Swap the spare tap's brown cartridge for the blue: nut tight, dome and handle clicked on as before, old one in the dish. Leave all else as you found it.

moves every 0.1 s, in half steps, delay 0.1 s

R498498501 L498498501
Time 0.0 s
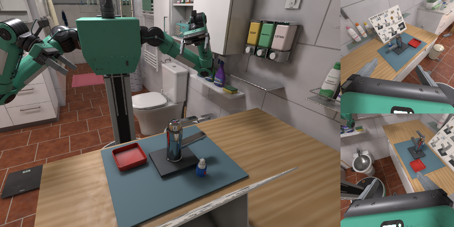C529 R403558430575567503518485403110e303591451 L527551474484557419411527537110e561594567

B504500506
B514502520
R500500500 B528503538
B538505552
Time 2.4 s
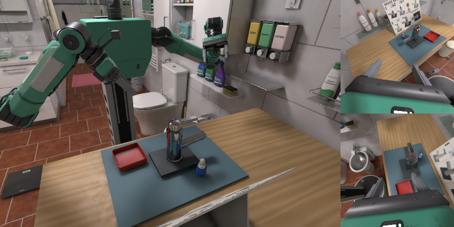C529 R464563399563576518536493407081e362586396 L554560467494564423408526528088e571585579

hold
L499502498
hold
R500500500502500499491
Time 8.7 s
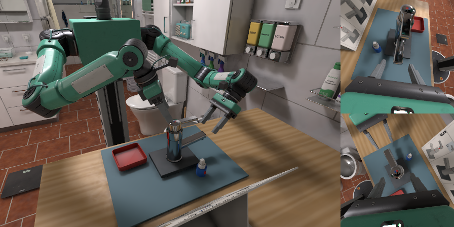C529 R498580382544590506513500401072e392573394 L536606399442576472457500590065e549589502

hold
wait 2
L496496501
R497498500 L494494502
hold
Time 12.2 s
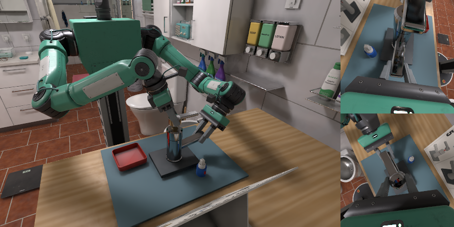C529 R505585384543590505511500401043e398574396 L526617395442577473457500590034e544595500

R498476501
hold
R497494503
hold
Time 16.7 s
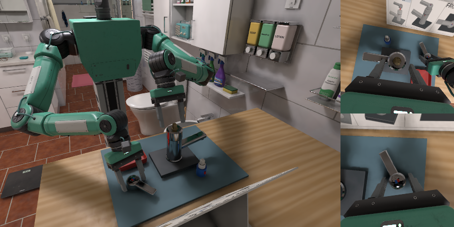C529 R471630353528590466423501437061e368598401 L503597385518590461409500458069e540578482

R495486507 L508526491
R491472511 L502514496500500500460
R486452518 L500504500500500500460
R482440521e492490494 L498498501500500500460
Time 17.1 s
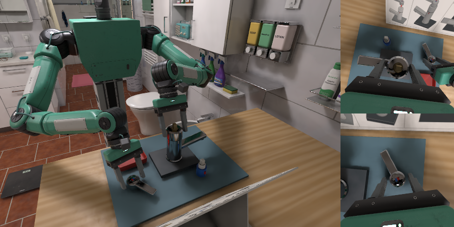C529 R469626355528590466423500437061e366596400 L505602383518590461409500458059e539580482

R483446520 L500498503500500500490
R490464516 L500498503500500500490
R497482508 L500498503500500500490
hold
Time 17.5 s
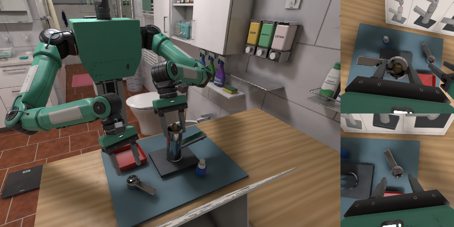C529 R466616358528590466423500437061e365595399 L505602383518590461409500458056e539580482

R498498501
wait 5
R501498504
hold
hold
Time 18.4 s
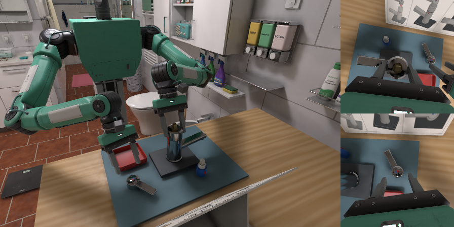C529 R466616358528590466423500437061e365595399 L505602383518590461409500458056e539580482

hold
L500496503
L500492503
L500486503
L500478503
L498478504
L500484503
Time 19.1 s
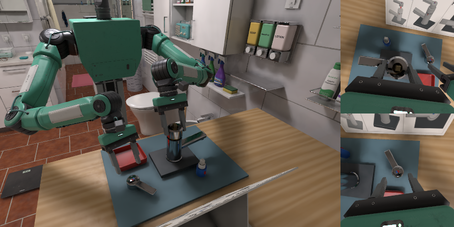C529 R467616359528590466423500437061e365595399 L505600383518590461409500458056e539578481

L500486503
L500490503
L498494501
L498496501
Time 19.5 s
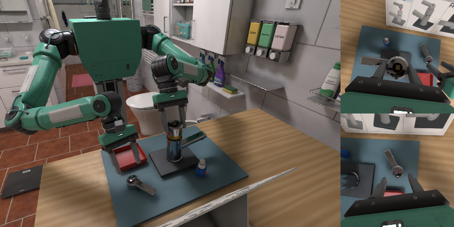C529 R467616358528590466423500437061e365595399 L505598383518591461409500458056e539577481

hold
hold
R503486503504508499500 L500488503
R507472508510520496500 L500476503
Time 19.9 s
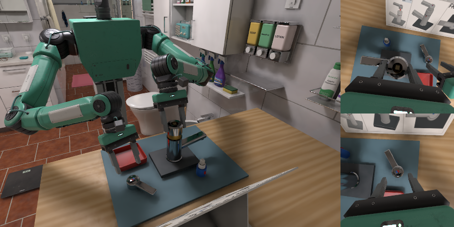C529 R467616358528590467421501438061e366595399 L505597383518590461409500458056e539577481

R516454515519538494500 L502458506
R526440520525554492503 L505448512
R538430528527564492500e571452483 L515452529
R546430534529570493500e567424473 L527468549
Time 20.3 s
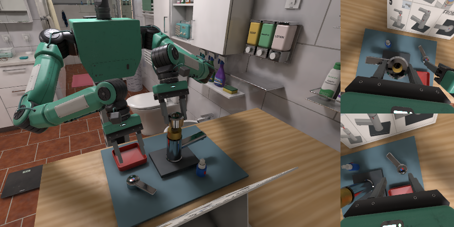C529 R471606362523593473407513466064e374593399 L506588384518590461409500458056e540573480

R551432537529572496500e570416476 L540502566
R557440541527574498500e572412482 L545534575
R562446544526574499500e569406488 L546556577
R564450545524576500500e568404496 L543566574
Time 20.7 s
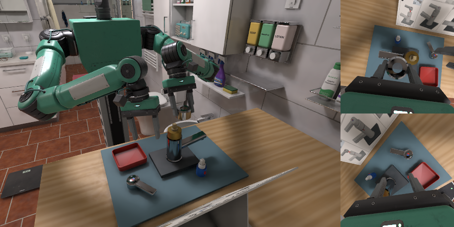C529 R485591371512598484406517529064e392571393 L516593401518590461409500458056e551578496

R565460547523576501503e576412508 L539574569
R565472547520574504500e581434522 L537576563
R558492542517572504500e578456528 L534580560
R549510534514564507500 L532584555
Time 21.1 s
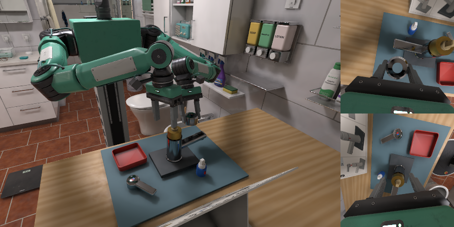C529 R498585380504600494431508572067e404557395 L523608413518590461409500458056e556584510

R531518523510548505500 L524586546502498499500
R515518514507530502500 L516582534
R501510504503514500500 L507566520
R496502501 L504546510
